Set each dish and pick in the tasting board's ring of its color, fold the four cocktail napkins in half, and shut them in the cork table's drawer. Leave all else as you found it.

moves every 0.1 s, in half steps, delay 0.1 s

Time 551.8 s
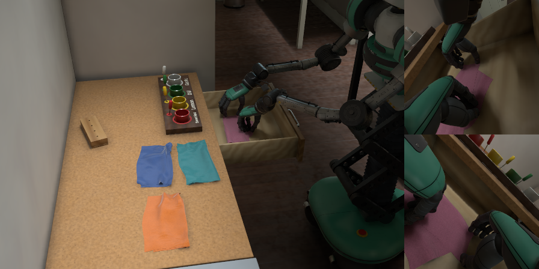C534 R529767687487599498406487469046t515516624i521577626m504577625r488577622l473579609e637719725 L547767659498600500572502431002t515462624i521445626m504444625r488443622l472441609e628709586

R496508501502502488500 Li500495501
R498508502501502492500
R498508500501500494500t500499501
hold
hold
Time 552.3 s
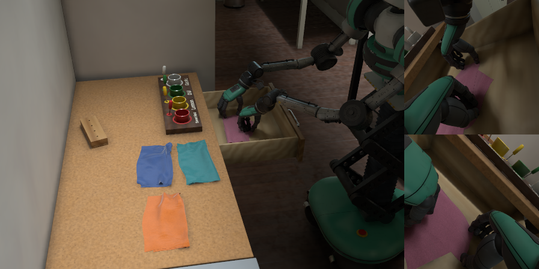C534 R529767688497600500405497470045t515517624i521577626m504577625r488577622l473579609e632718723 L547768659498600500572501431002t515462624i521445626m504444625r488443622l472441609e628709586

R500508500 Li501495501
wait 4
Rt500505500i500495500m500495500r500495500l500496500
R498510500
Rt500506500i500495500m500495500r500495500
R498508500500500500500i500494500m500495500r500495500l500496500
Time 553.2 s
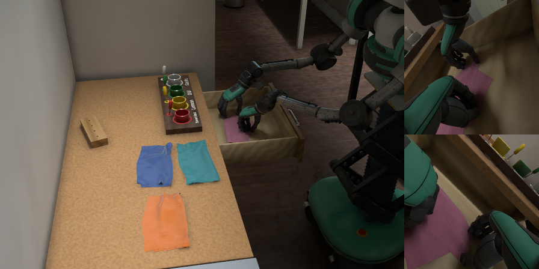C534 R528767687498600500405498470041t515517625i521573626m504573625r488573622l473576609e632718723 L547768658498600500572501431003t515462624i521444625m504444625r488443622l472441609e628709586

Rt500506500i500494500m500495500r500495500
Rt500507499i500494500m500495500r500495500l499496500
Rt501507499i500494500m500495500r500494500l499496500
Rt501507500i500494500m500495500r500494500l500496500
Ri500494500m500495500r500494500l500495500 Li500496501
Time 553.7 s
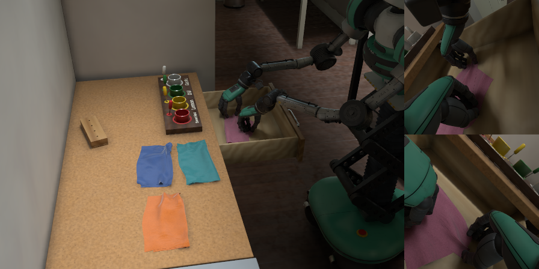C534 R528767687498600500405498470026t515524624i521565626m504566625r488566622l472571609e631718723 L547768658498600500572501431003t515462624i521444625m504444625r488443622l472441609e628709586

R500510500t500504500i500494500m500495500r500494500l500495500
Rt500506500i500494500m500495500r500494500l500495500
R500510500t500507500i500493500m500495500r500494500l500494500
Rt500507500i500493500m500495500r500494500l500494500
Rt500507499i500493499m500495500r500494500l500494500 Lt500501500
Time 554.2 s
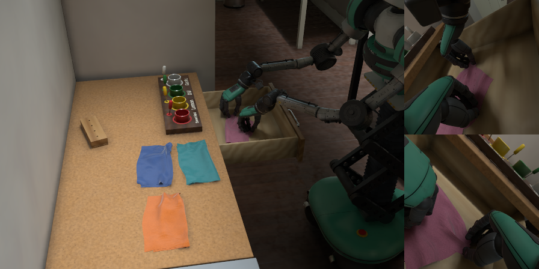C534 R528767687498600500405498470012t515530625i521556626m504558625r488556622l472563609e631718723 L547768658498600500572501431003t515462624i521444625m504444625r488443622l472441609e628709586

Rt500507499i500492498m500495500r500494500l500494500
Rt500507500i500493498m500495500r500494500l500494500
Rm500495500r500495499l500494500 Li501497501
Rt500506500m500495500l500494500 Li501497501
Rt501504499i499499500m500499500l500494500 Li501497502
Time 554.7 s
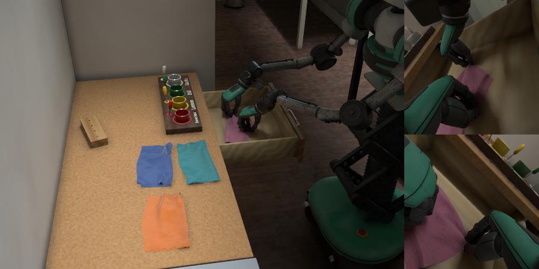C534 R528767687498600500405498470000t514536625i522550626m504551626r487548622l472554610e631718723 L547768658498600500572501431003t515462624i521444625m504444625r488443622l472441609e628709586

Rt501512496i499494498m500498499
Rt502520493i499489496m500496498
R500508502t503524491i499486494m500494497
Li500496501
R498508500
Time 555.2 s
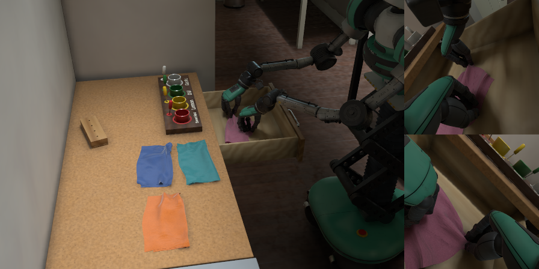C534 R528768688498600500405498470000t514540624i525550626m504547624r487547621l472549610e632718723 L547767658498600500572501431003t515463624i521445626m504444625r488443622l472441609e628709586

Rt504520492i494488495
R498510498
R498510500
hold
R498508502
R496510501
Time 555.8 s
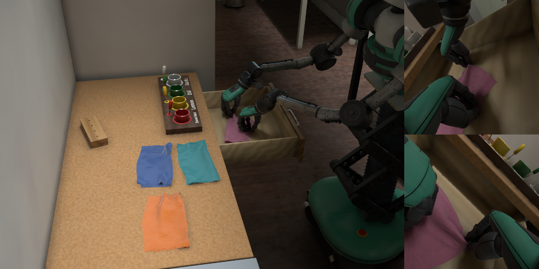C534 R528768687498600499405498470000t511542624i522550625m503549625r487547621l472549610e631718723 L547767658498600500572501431003t515463624i521444626m504444625r488443622l472441609e628709586

Li500496500
hold
R498508500
hold
R496508501 Lr500502500l500502500
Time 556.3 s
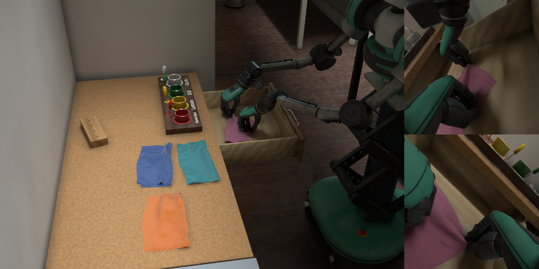C534 R527768687498600500405498470000t511542624i522550625m503549625r487547621l472549610e631718723 L548768658498600500572501431003t515462624i521443625m504444625r488443622l472441609e628709586

R496510501 Lt500495499i500501500m500501500r500505500l500505500
Lt501491497i500504499m500502499
R498508500 Lt501489497i500505499
R498510500 Lt501493498m500502499l501502500
Lt500506502i500499501m499498501r500495499l501496500
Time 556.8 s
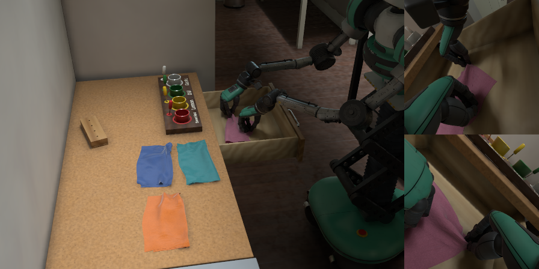C534 R527768687498600500405498470000t511542624i522549625m503549625r487547621l472549610e630717723 L547768659498600500572501431000t515456622i521445625m504446624r488448622l472446609e628709586

R498508500 Li500498501
Lm500498501l500496500
hold
R500510500 Lt500502501i500497501
Lt499503501
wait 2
Lt500504501i500497501
Li501496501
R498502500 Lt500505501
R500502500
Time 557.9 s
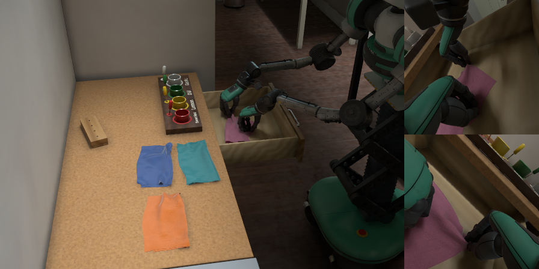C534 R526768687497600500405497470000t511542624i522549625m503549625r487547621l472549610e630717722 L548768659498600500572501431001t515461624i521445625m504444625r488443621l473442609e628709586

R500498498i498487494
R501490496500502500500 Lt499505501
R501484494
R503478494500500500500 Lt499505501i500496502
R503478494502498500500i494488495
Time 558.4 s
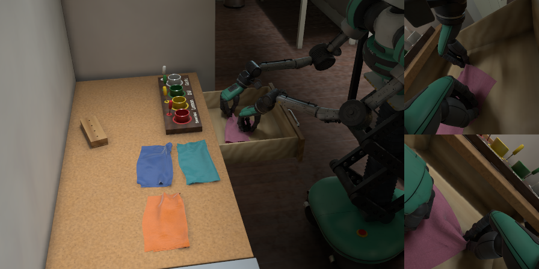C534 R527766687498600500405498470000t513543624i526549625m503549625r487547621l472549610e630717722 L547768659498600500572501431002t515461624i521445625m504444625r488443621l473442609e628709586

R505478493500496500500 Lt499505501i500495502
R505478491500494500500
R505478493500494500500
R505480493 Li500494501
R505480493500496500500 Lt500501500
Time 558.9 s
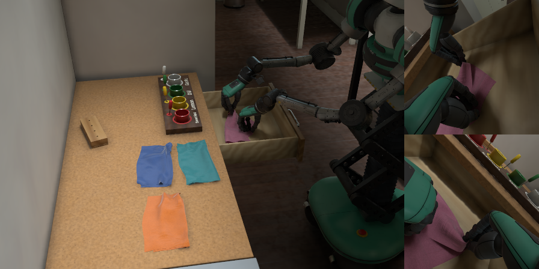C534 R528760685498600500406498467000t513544623i526548625m503549625r487547621l472549610e630717724 L547768659498600500572501431004t515464625i521445626m504444625r488443621l473442609e628709586

R503482492500496502500
R503484494500496500500
R502488496
R501492496500498500500 Lt500500501
R500496498
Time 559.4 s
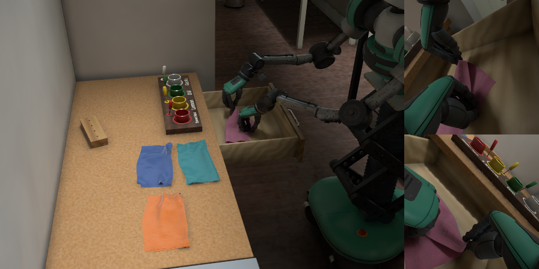C534 R529756683497600500407497464000t513544623i526548625m503549625r487547621l472549610e630717725 L547768659498600500572501431005t515464624i521444625m504444625r488443621l473442609e628709586

hold
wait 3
Lt500500499
R498502500
R498504500
R498502500 Li501496502
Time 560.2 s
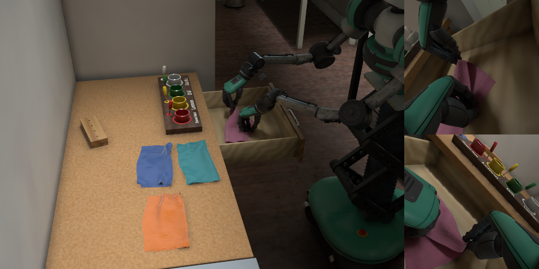C534 R529755683497600500407497464000t513544623i526548625m503549625r487547621l472549610e630716725 L547768659499600500572501431003t515462624i521444625m504444625r488443621l473442609e628709586

hold
hold
R500498500 L502506498t500506500i501488501m500493500r500494500l500493500
R500494500 L502504496t500512500i500480500m500488500r500491500l500490500
R498488500 L502496496498498500500t500516500i500475499m500488499r500486500l500485500
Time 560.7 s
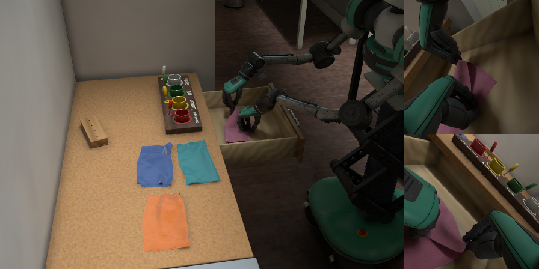C534 R529755683497600500407497464000t513544623i526548625m503549625r487547621l472549610e630716725 L547767658498600500572501431009t515465624i521441626m504441625r488440621l472439609e628709586

R498482498 L501488496t500518500i499470497m500486500r500484501l499483500
R499478496 L501480496500498500500t500518500i499475496m500485500r500481501l499481500
R501476494 L501478492500498500500t500514500i500491500m500483501r500485500l501488500
R501476494 L503480490i500502502
R501476492 L504484488500498500500i500507502m500494500l501497499
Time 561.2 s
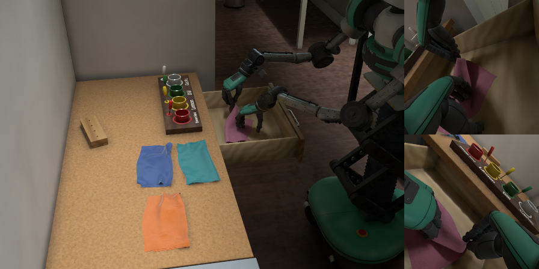C534 R529751682497600500407497464000t513544623i526548625m503549625r487547621l472549610e629716725 L548764657498600499573501432062t515490624i521408624m504418625r488416622l472415610e628709584

R499476492 L504486486500496500500i500505501
R499478492 L504490484500494500500
R499478494 L504492484500492502500l500499500
R501476494 L504494482500492502500
R501476494 L505494480500494502500
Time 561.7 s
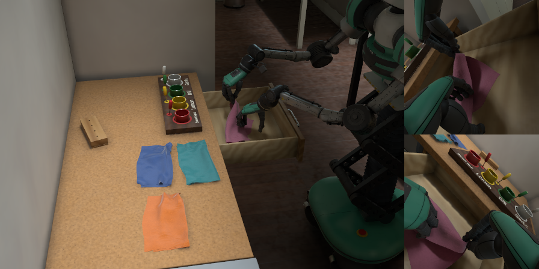C534 R529745681497600500407497464000t513544623i526548625m503549625r487547621l472549610e628715724 L549761653498600499576501435063t515492624i521414625m504414625r488414621l472412609e629710580

R501478494 L505492480500494502500
R499478494 L505492478500494502500
R501476494 L505492480500494502500
R501476494 L503492478500494500500
R501476494 L503492478500494500500
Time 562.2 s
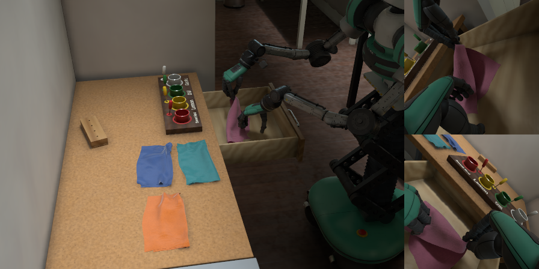C534 R529739679497600500407497464000t513544623i526548625m503549625r487547621l472549610e626714724 L549759648496600499580503440063t515492624i521414625m504414625r488414621l472412609e632711576

R501476494 L503492478500492502500
R501476494 L501494478500492502500
R501478494 L497494479500492502500
R501476494 L495494479500494500500
R501476496 L494496481500494500500
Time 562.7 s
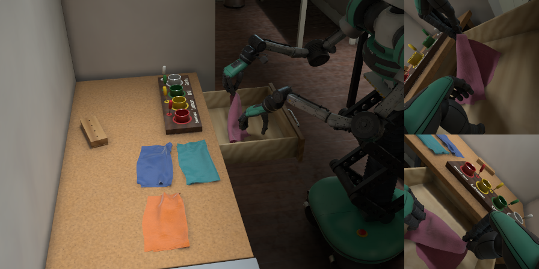C534 R529733678497600500407497464000t513544623i526548625m503549625r487547621l472549610e624713723 L549758643495600499583504445063t515492624i521414625m504414625r488414621l472412609e634712572

R501476496 L492496481500494502500
R501476496 L490496481500492502500
R501476494 L490496481500492502500
R501476494 L490496481500494500500
R501478494 L490496481500494500500
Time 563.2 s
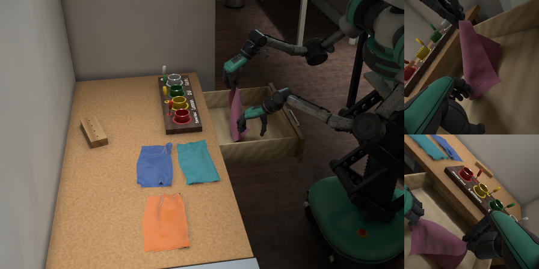C534 R529728676497600500407497464000t513544623i526548625m503549625r487547621l472549610e622712723 L547757638494600499586505450063t515492624i521414625m504414625r488414621l472412609e635712570

R502482496 L492496483500494500500
R501484496 L494498487500494502500
R500488498 L495498491
R500492498
hold
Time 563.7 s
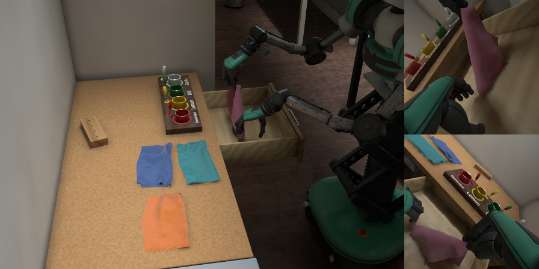C534 R529724676497600500407497464000t513544623i526548625m503549625r487547621l472549610e620710722 L545756634493600499588505453063t515492624i521414625m504414625r488414621l472412609e635712569

hold
L500498500
hold
hold
hold
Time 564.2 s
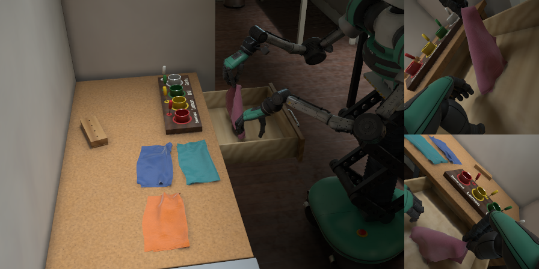C534 R529724675497600500407497464000t513544623i526548625m503549625r487547621l472549610e620710722 L545756634493600499588505453063t515492624i521414625m504414625r488414621l472412609e635712569

hold
hold
R502498500
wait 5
R498500498
R493500495
R485502490500504500500
R481502488
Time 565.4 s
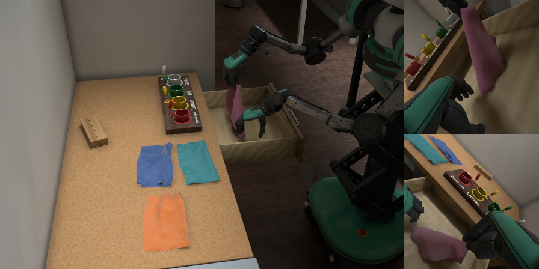C534 R528724675497600500407497464000t513544623i526548625m503549625r487547621l472549610e619710721 L545756634493600499588505453063t515492624i521414625m504414625r488414621l472412609e635712569

R478504485500506498500
R476504485498506498500
R476506485498506498500
R477508487500506498500
R477510487500506498500
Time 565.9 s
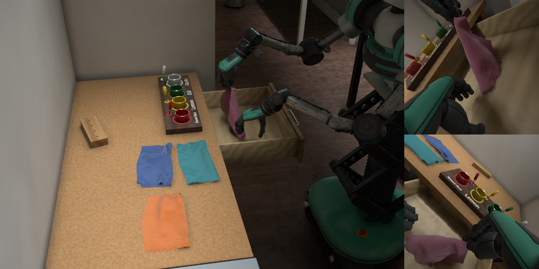C534 R523725672499600499405499468000t513544623i526548625m503549625r487547621l472549610e616708717 L545756634493600499588505453063t515492624i521414625m504414625r488414621l472412609e635712569

R477512487501506496500
R477512487501506496500
R477514487502508496500
R479514487500508498500
R481516488500506498500
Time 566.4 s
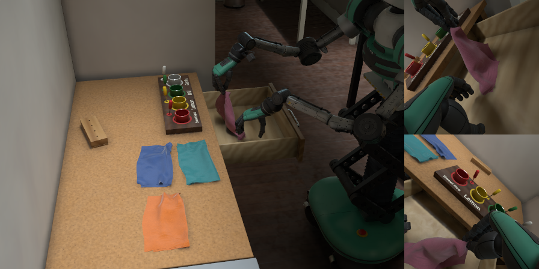C534 R517728668502600500404502474000t513544623i526548625m503549625r487547621l472549610e611706711 L545756634493600499588505453063t515492624i521414625m504414625r488414621l472412609e635712569

R483514492500506498500
R487512492501506496500
R491506495
R494502497
R498502498
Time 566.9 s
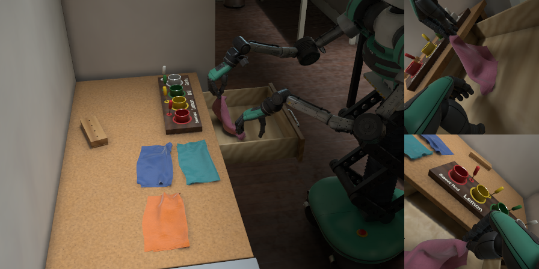C534 R514731666505600500402505478000t513544623i526548625m503549625r487547621l472549610e608703707 L545756634493600499588505453063t515492624i521414625m504414625r488414621l472412609e635712569

hold
hold
hold
R502496502
R505492505500498502500
R511484509499496504500
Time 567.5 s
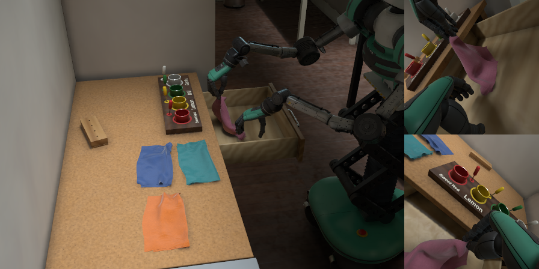C534 R513732666505600500402505478000t513544623i526548625m503549625r487547621l472549610e608703707 L545756634493600499588505453063t515492624i521414625m504414625r488414621l472412609e635712569

R516480514499496506500
R518476516499494506500
R520476515499494506500
R520476515499494506500
R522478517499494506500
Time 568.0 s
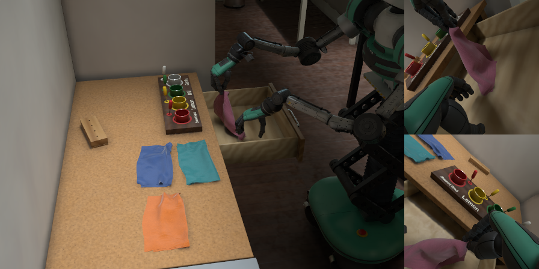C534 R517727669500600500403500474000t513544623i526548625m503549625r487547621l472549610e611706712 L545756634493600499588505453063t515492624i521414625m504414625r488414621l472412609e635712569

R522482519499494504500
R524482519499494504500
R524484519499494504500
R526486519499494504500
R526490519500494502500
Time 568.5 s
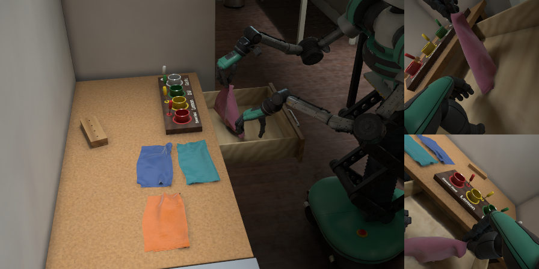C534 R522722673495600499405495470000t513544623i526548625m503549625r487547621l472549610e616708718 L545756634493600499588505453063t515492624i521414625m504414625r488414621l472412609e635712569

R525492521500496502500
R525492521499496504500
R525494521499496504500
R522494517500496502500
R517494512
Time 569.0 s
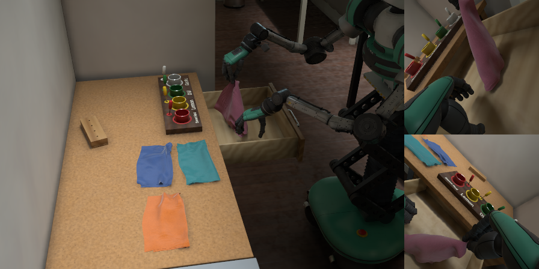C534 R529720679492600499407492465000t513544623i526548625m503549625r487547621l472549610e622711725 L545756634493600499588505453063t515492624i521414625m504414625r488414621l472412609e635712569

R511496509500498500500
R507496507
hold
R502500500
hold
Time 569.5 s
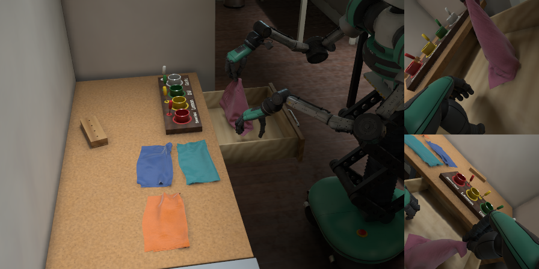C534 R531719681491600499407491464000t513544623i526548625m503549625r487547621l472549610e624711727 L545756634493600499588505453063t515492624i521414625m504414625r488414621l472412609e635712569

hold
hold
hold
hold
hold
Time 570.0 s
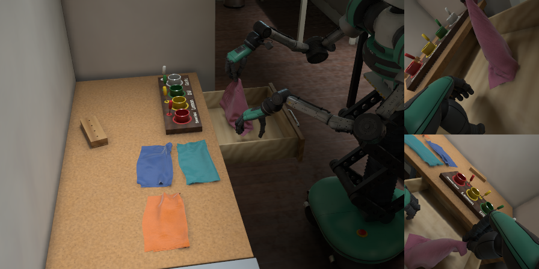C534 R531719681492600499407492464000t513544623i526548625m503549625r487547621l472549610e624711727 L545756634493600499588505453063t515492624i521414625m504414625r488414621l472412609e635712569

hold
hold
hold
hold
hold
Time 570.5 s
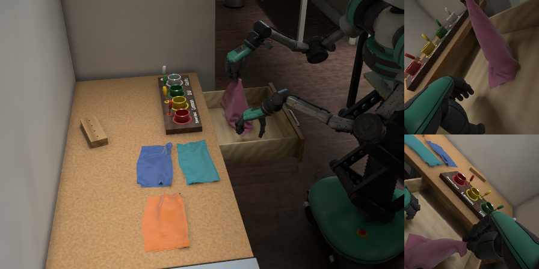C534 R531719681492600499407492464000t513544623i526548625m503549625r487547621l472549610e624711727 L545756634493600499588505453063t515492624i521414625m504414625r488414621l472412609e635712569

hold
hold
hold
hold
hold
